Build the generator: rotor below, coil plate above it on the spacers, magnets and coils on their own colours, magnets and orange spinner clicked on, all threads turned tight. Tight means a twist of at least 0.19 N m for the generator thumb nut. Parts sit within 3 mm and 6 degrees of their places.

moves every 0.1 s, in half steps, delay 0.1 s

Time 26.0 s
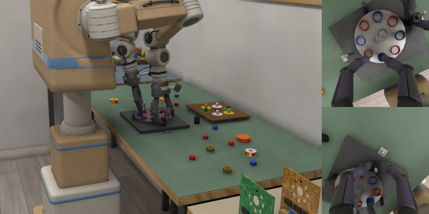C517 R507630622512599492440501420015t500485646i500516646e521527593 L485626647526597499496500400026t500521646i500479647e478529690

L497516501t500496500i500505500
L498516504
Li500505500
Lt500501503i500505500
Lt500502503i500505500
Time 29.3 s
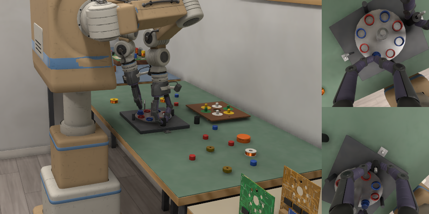C517 R507630622512599492440501420015t500485646i500516646e521527593 L484625648526597499497500400000t500508644i500491645e478528690

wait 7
Rt500510496i500486495
Rt500503499i500495499
R498498499t500499500i500501500
R496496498t500497500i500503500
R496496498t500495500i500505500 L498500499
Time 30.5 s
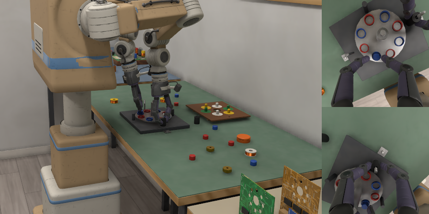C517 R507630622512599492440501420018t500484646i500518646e521527593 L484625648526597499497500400027t500522646i500479646e478528690

R498496499 L498504499
R498492499t500496500i500502500 L496510498
R498480499i500501500 L496514498
R502466501t500496500i500503500 L498514499t500494500i500505500
R512452506498494499500t500496500
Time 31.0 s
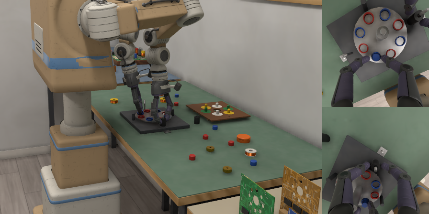C517 R507627622512599492440501420027t500478646i500522646e521524592 L484628648526597499497500400027t500522646i500479646e478531690

R521446511497488496500 Lt500494500
R524460515499478493500 L497498501t500500499i500505500
R522480514499468488500i500501500 Li500505500
R525492513500464487500 Lt500496499i500503499
R525496513500464487500 Lt500490497i500510496
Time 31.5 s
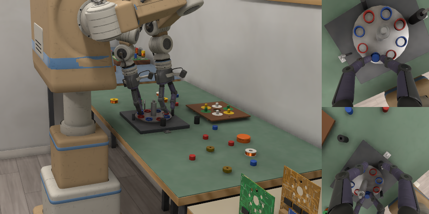C517 R514618625519598494457503410034t500474646i500525647e519517592 L484628648526597499497500400018t500519646i500484647e478531690

R528500515499464488500e490492511 Lt500487496i500512494
R532504517499464488500e493498510 Lt500489496i500513494
R533506519500464487500e504514500 Lt500489496i500514494
R531506518500464487500e509522496
R532506517500466487500
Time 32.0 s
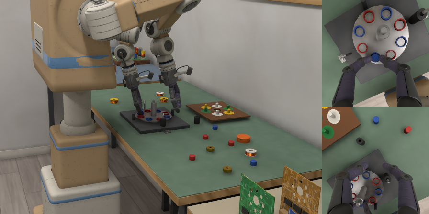C517 R522619630530595501487505401034t500474646i500525647e518517594 L484629648526597499497500400015t500516646i500485646e478531690

R532506517500466487500 Lt500489496i500515494
R532506517500464487500
R530506516499464488500e518522482 Lt500488496
R528506515499464488500 Li500516494
R528506512500464487500 Lt500488495i500516493
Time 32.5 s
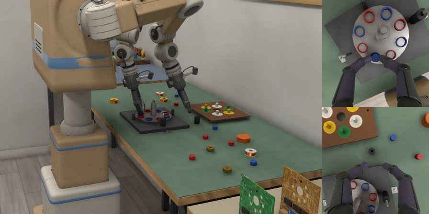C517 R532622636539591513523504403034t500474646i500525647e521521591 L484628648526597499497500400014t500516646i500485646e478531690

R524504510500464487500 Li500517493
R518506509499470488500e514516482 Lt500488495
R520512510501482494500e515528483 Li500518493
R520516510501494498500e511528488 Li500518492
R511508506 Lt500487495i500519492
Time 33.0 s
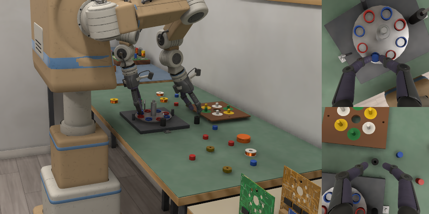C517 R538624639542588523547500412034t500474646i500525647e524524588 L484628648526597499497500400014t500515646i500484646e478531690

hold
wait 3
R497498501
L499498497
hold
hold
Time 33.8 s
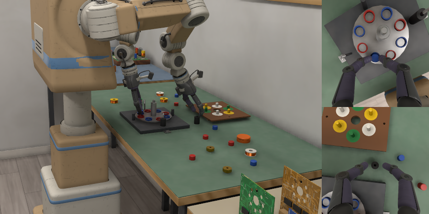C517 R540626640542588523547500412034t500474646i500525647e524526587 L484629648526597499497500400014t500515646i500484646e478531690

hold
R498512499 L498494499
R498526499t500504500i500495500e504532500 L498490499
R498530499e505536498 L498490499
R498528499t500504500i500495500
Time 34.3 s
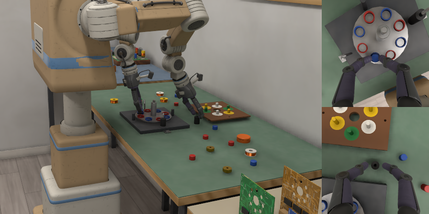C517 R540631640542588523547500412028t500477646i500522647e525531587 L484628648526597499497500400014t500515646i500484646e478530690

R498516499t500504500i500495500
Rt500504500i500495500
Rt500504500i500495500
Rt500504500i500495500
Rt500502499i500496498
Rt500507497i500489495
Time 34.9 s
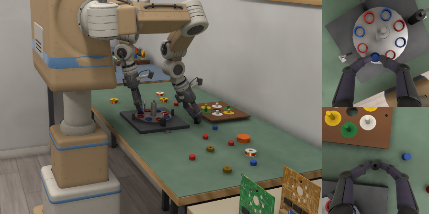C517 R540633640542588523547500412019t500482646i500517647e525533588 L484628648526597499497500400014t500515646i500484646e478530690

Rt500512495i500482492
Ri500482492
Rt500512495 Lt500490496i500514495
Rt500512495i500483493 L498496499t500497499i500505499
Lt500501500i500499500
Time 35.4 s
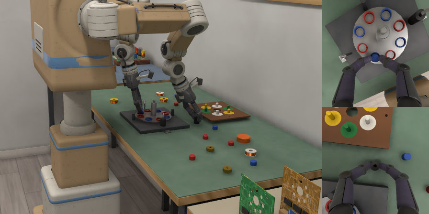C517 R540633640542588523547500412016t500482645i500515645e525533588 L484628648526597499497500400014t500515646i500484647e478530690

L498498499t500503500i500497500
L498500499t500505500i500496500
hold
R498494499
R496484500 L497484501
